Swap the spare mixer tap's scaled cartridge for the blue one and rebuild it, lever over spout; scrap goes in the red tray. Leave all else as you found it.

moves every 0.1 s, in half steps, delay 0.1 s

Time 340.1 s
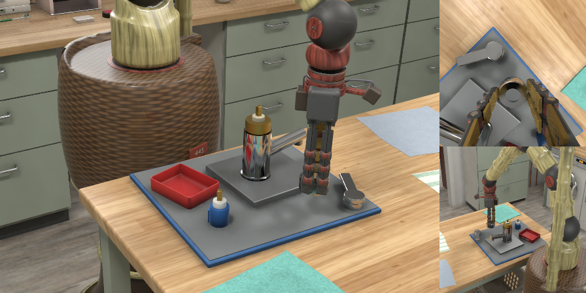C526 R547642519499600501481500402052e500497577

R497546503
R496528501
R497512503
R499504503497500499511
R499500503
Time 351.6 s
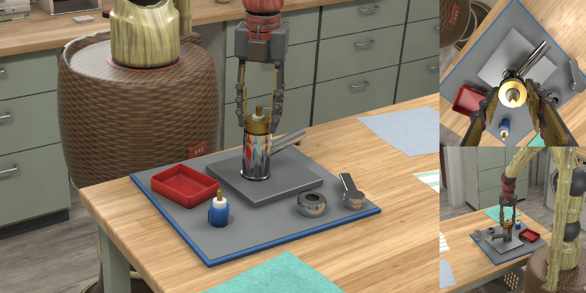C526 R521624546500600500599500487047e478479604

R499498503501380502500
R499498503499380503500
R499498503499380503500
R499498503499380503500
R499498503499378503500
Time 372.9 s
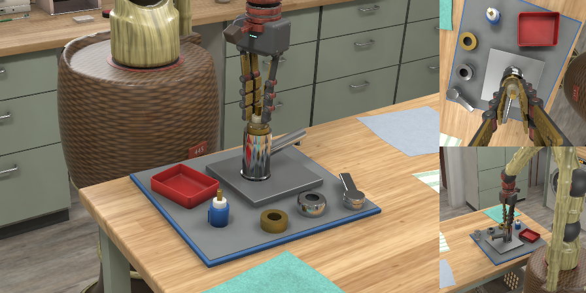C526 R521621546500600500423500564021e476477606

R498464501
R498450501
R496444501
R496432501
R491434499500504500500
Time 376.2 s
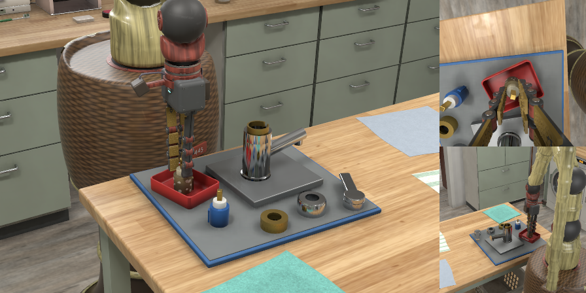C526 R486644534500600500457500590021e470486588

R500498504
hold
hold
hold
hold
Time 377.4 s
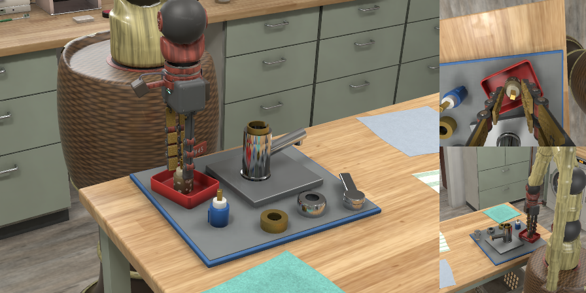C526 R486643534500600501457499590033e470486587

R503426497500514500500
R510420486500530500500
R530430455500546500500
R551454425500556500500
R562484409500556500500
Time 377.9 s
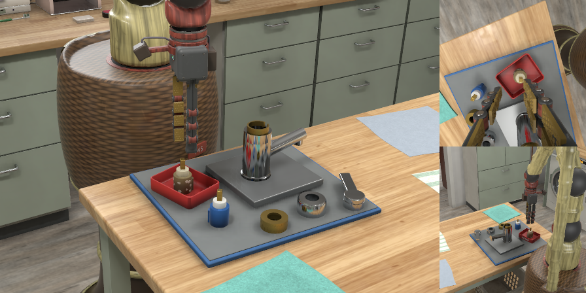C526 R491626528500600500481500598044e468480596

R562508409500552500500
R546528429499540498500
R530538455499526498500
R514536480499514498500
R506528493497506499500
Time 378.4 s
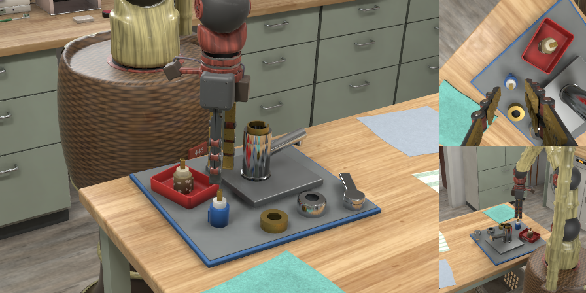C526 R503632508499600501517499598045e477488579

R501514502
hold
hold
hold
R501512502
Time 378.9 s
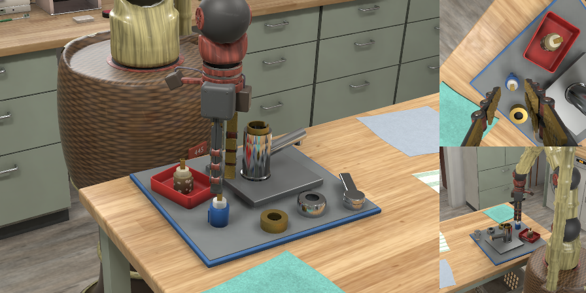C526 R504635508500600500519500598045e478490576

R501526502500500500491
R501536504
R501534502499500498468
R500528504
R500518504
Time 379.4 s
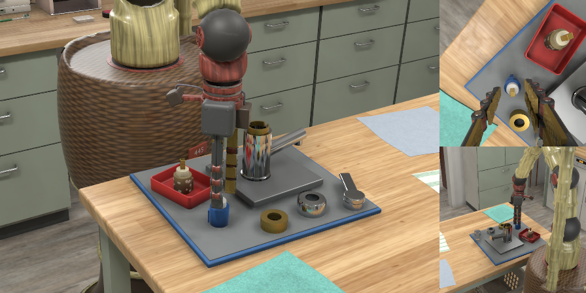C526 R504643508500600501519499598042e479494572

R499506503
hold
hold
R501496502498500501490
R501496502498500501490
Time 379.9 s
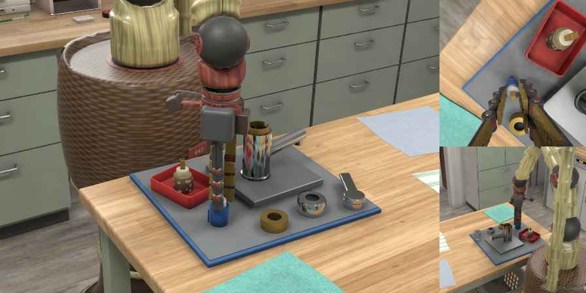C526 R504645508500600500519500598022e480495571

R499496503500500500490
hold
hold
hold
R501496504
hold
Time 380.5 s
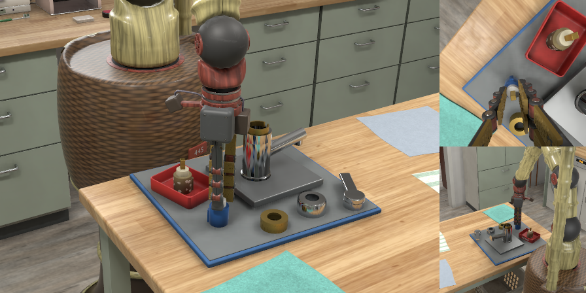C526 R504645508500600500519500598021e480495571

hold
hold
R499474503
R499450503500504500500
R499418503500528500500
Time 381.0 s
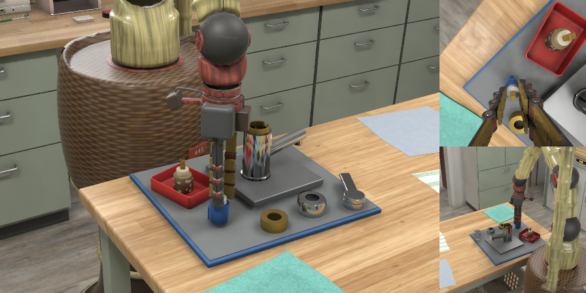C526 R504642508500600500519500598021e479494572

R500400504500558500500
R501382502500582500500
R502378506502594499500
R506388515502602499500
R512406527502606499500
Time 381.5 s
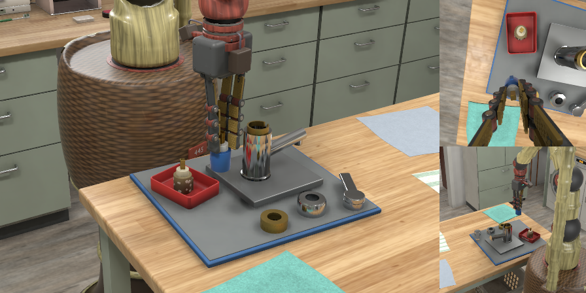C526 R504614509501600500574500567021e474483586

R521430544502608499500
R527456560502608499500
R536484578502608499500
R540508590502606499500
R542526595501600497500
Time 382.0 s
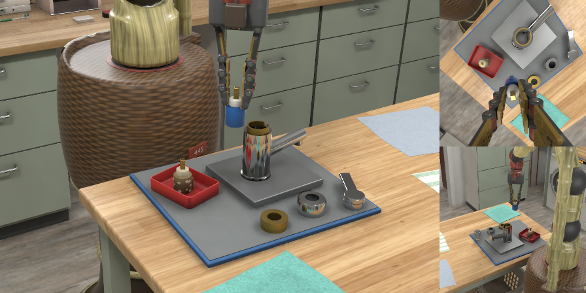C526 R511603524500600500597500475021e472476601

R541534592501590497500
R534532579501574497500
R528524562502560499500
R519516544502542499500
R512510527501528497500
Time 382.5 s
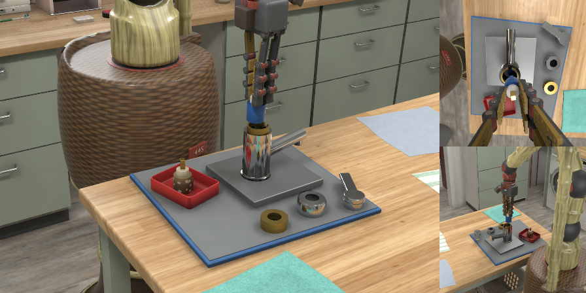C526 R520611544499600500558500419021e473475610

R503504514501514497500
hold
R498496501
hold
hold
hold
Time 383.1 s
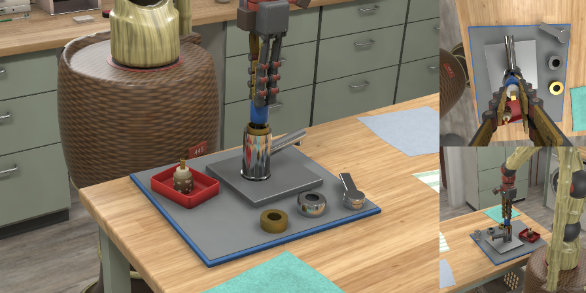C526 R522612547500600500551500414021e473475610

hold
R496498500
hold
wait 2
R498504501498502501500
R498510501498504501500
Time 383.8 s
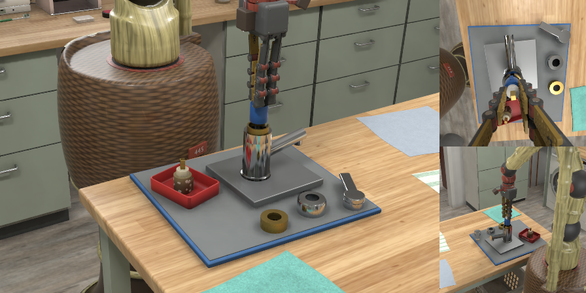C526 R521612546500600500551500414021e473475610

R498514501
R498512501
R496506501
hold
hold
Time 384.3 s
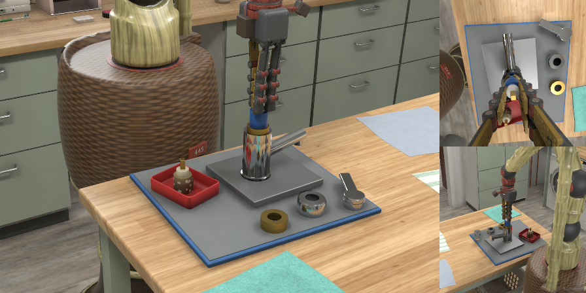C526 R521615546500600499549500413021e474476609

R499510503
R498522501
R498530501
R497528503
R496524506
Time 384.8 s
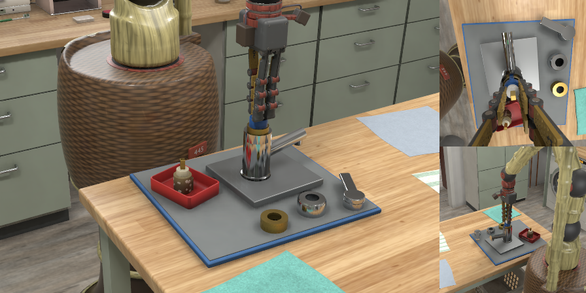C526 R521620546500600500549500413021e476477607

R496518506
R496514506
Re514502480
hold
hold
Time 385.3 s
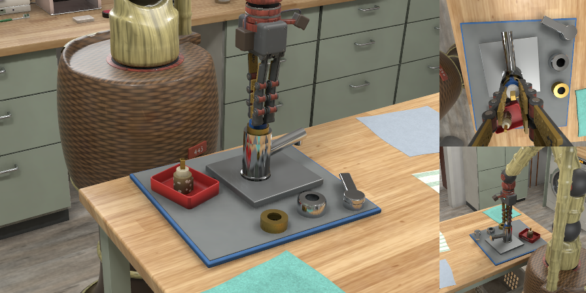C526 R521621546500600499549499413021e477478605

R497506503502500499511
R498498501
hold
hold
hold
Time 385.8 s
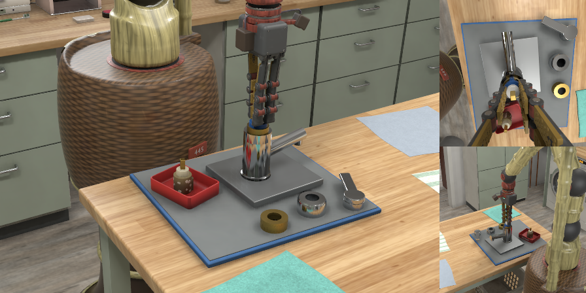C526 R521621546500600500550500413024e477477605

hold
hold
R498492501
R498474501
R498454501500498500537
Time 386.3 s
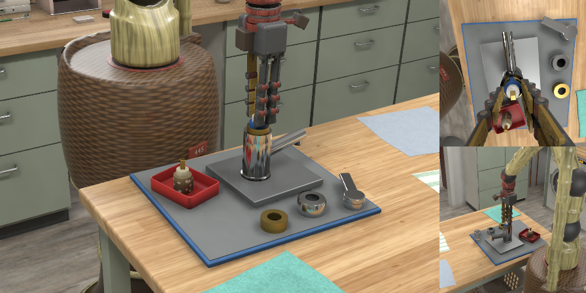C526 R521621546500600500549500413033e477477605

R498442501500484500500
R499442498500466500500
R501462485500442500500
R505488468501420502500
R508520446501404502500
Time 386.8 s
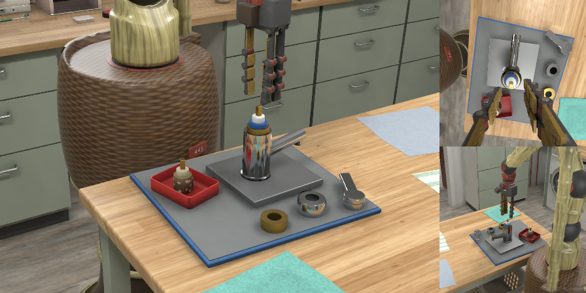C526 R521609544500600500574500433045e472474611

R510542430500394500500
R508552424498388501500
R508552424498388501500
R509552426497388499500
R509554426497390499500
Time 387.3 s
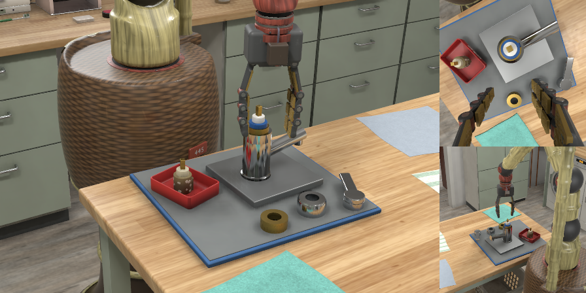C526 R525621525500600501597500525070e481481594

R509558428498394501500
R510562434498400501500
R508562446497418499500
R505558462497442499500
R502544482497466499500
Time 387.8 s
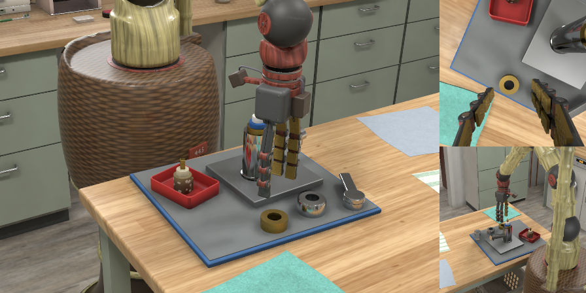C526 R528637508500600501543499590070e489494574

R500530494497484499500
R500512500
hold
hold
hold
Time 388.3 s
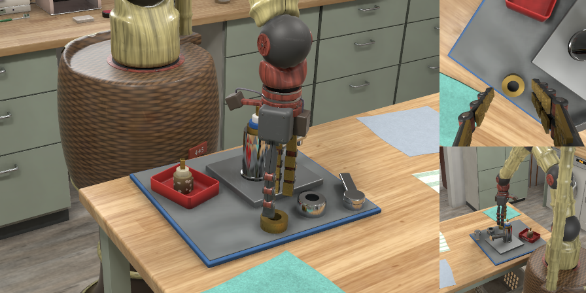C526 R528643506500600500533500594070e492498570

R499498503
hold
R500498504
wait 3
R501510502
R501526502498500501491
R500536504
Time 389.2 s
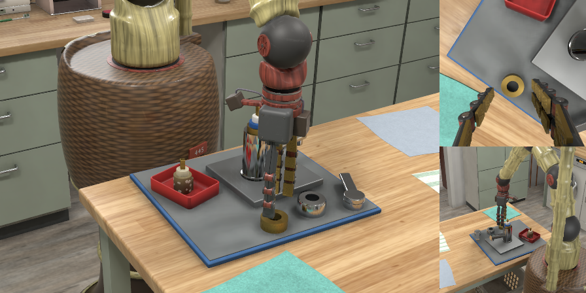C526 R528644506500600500533500594070e492499569

R500536504500500500468
R499526503
R500518500
hold
R499500503
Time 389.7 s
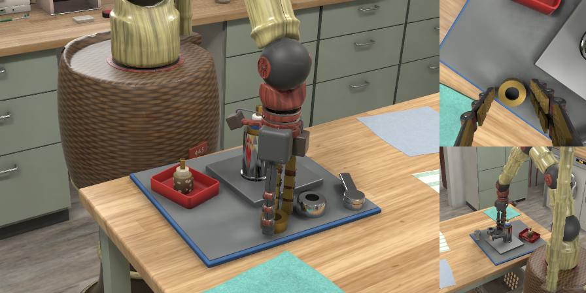C526 R528653506500600500533500594062e494504566

hold
R500496504500500500460
R499496503500500500490
R499496503500500500490
R501496502500500500490
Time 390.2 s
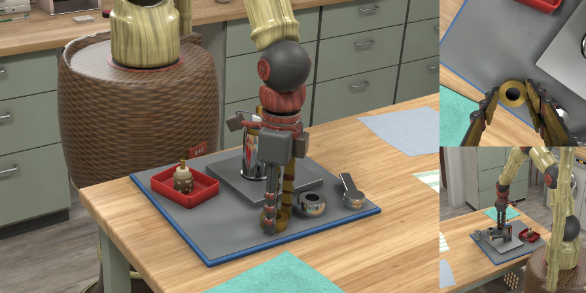C526 R528654507500600500533500594047e494504565

R501496502
hold
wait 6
R499494503
hold
hold
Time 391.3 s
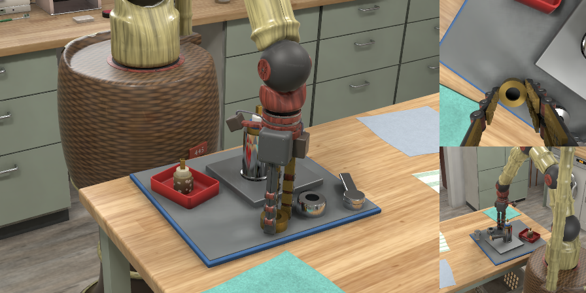C526 R528653507500600500533500594047e494504565

hold
R501474502
R501448502498494501500
R499414503497468499500
R498394505500440500500
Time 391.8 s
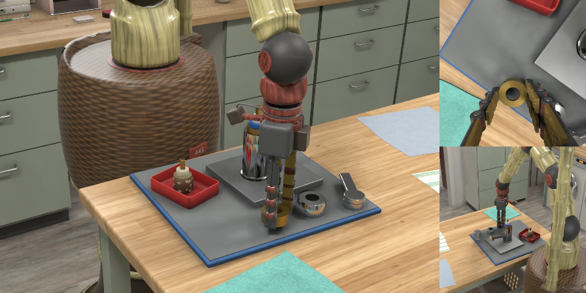C526 R528648506500600500532500595047e493501568

R497378510501416502500
R497378520501400502500
R494388541501392502500
R490404559501388502500
R487426584501388502500
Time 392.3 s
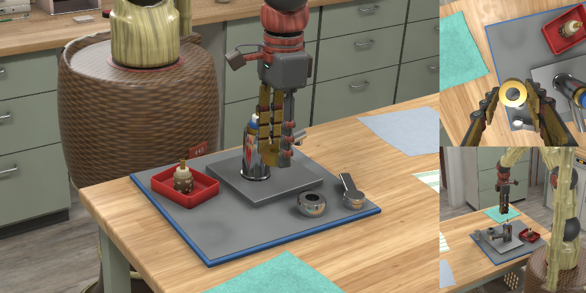C526 R528619511500600499457501590047e485486583

R483444603501390502500
R481464614501396502500
R481480616503404503500
R483504598503412503500
R487524573503420501500
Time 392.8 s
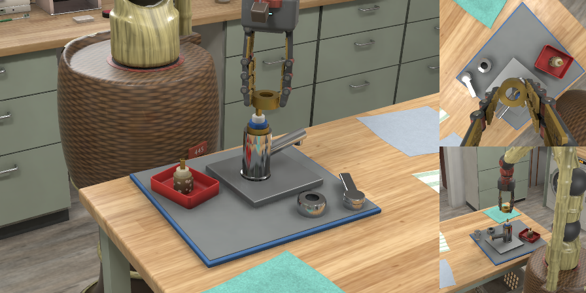C526 R523607537500600499401500515047e474475607

R492546541503434501500
R497556516502452499500
R497550503502474499500
R496532500500490500500
R496512501
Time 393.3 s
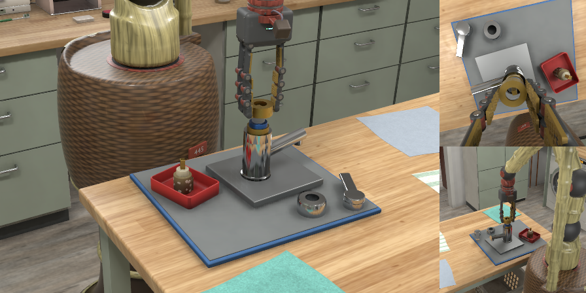C526 R522618547500600500407500464047e476477607

R497500503
hold
hold
hold
hold
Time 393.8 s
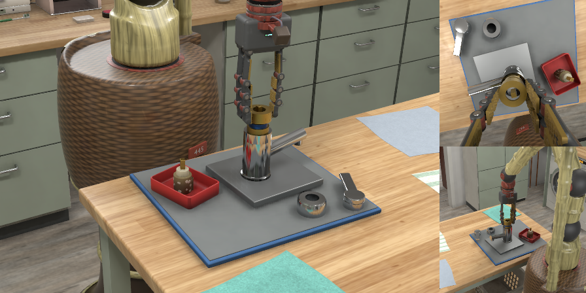C526 R522620547500600500407500463047e476477606

R497498499
R497498499
hold
hold
R498502501
